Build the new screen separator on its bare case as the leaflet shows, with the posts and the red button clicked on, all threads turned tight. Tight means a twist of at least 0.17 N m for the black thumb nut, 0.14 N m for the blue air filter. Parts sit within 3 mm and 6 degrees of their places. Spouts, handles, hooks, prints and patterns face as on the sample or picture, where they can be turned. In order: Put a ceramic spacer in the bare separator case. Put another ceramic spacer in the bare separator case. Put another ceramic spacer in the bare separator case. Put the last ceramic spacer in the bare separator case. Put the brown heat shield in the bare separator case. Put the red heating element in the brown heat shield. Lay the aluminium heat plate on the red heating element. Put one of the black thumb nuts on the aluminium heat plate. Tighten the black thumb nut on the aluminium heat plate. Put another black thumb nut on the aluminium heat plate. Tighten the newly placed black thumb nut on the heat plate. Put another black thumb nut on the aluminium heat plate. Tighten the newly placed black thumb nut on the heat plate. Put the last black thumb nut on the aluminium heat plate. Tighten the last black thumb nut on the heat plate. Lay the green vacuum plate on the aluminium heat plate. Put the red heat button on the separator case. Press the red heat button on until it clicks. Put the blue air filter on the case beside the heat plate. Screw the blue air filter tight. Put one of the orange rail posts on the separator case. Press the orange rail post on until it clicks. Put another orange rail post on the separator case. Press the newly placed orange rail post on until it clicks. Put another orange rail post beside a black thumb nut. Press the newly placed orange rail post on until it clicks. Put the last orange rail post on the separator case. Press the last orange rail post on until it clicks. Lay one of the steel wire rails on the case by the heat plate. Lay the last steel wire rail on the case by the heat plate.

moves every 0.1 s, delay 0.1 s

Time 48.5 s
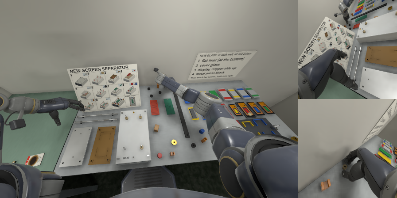C551 R541653404496596528586489550026t515527624i523567625m506568625r490540566l478539559e566593312 L403614309500600500430500428096t515512623i521394624m504394625r487393622l472396602e386602227 E494552

R501503500t501511497i499494499m500494499r500500498l500500499
Rt499492502i500505501m500502501r500500502l500500501
Rt499490503m500503502l500500501
Rt499488503i501505501
Rt499496503i501498501m500497501
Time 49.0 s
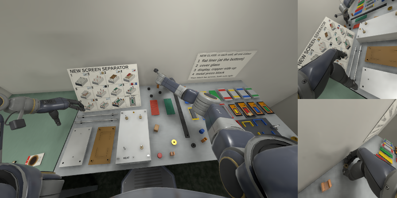C551 R541653404496596529586488550019t516532623i523566625m506567625r490540566l479539559e565594313 L403614309500600500430500428096t515512623i521394624m504394625r487393622l472396602e386602227 E494552

R499501498500500500500t499500502m500495500
Rt499502501i500495500m500494500
Rt499504500i500494500m500494500
Rt499504500i500494500m500494500
Rt500502499i500499499m500498499
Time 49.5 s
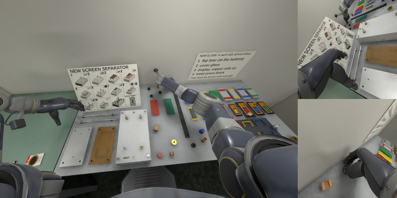C551 R541653404496596529586488550012t515534625i524561626m506561626r490540566l479539559e565594313 L403614309500600500430500428096t515512623i521394624m504394625r487393622l472396602e386602228 E494552

Rt500507497i499497498m500497497r500500498l500500499
Rt501512496i499495498m500495497r500500497l501500497
R501502499t501513496i499494498m500494497r500500497
Rr500500497l501501497
Rr500500497
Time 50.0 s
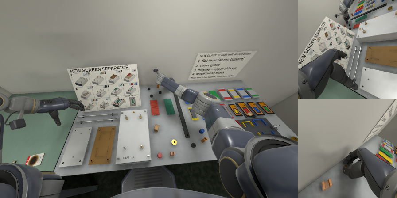C551 R541653404496596529586488550010t515535624i524561625m507561625r490540563l479539556e565594313 L403614309500600500430500428096t515512623i521394624m504394625r487393622l472396602e386602228 E494552

Rr500500497l500500498
Rr500500497l500500498
hold
R501498499r500501497l500501498
R501493498
R498483493500497500500t501510497i499495499m499495498l500501498
R495475486500494500500t501508498i499496499m499496499r499501498e521495497
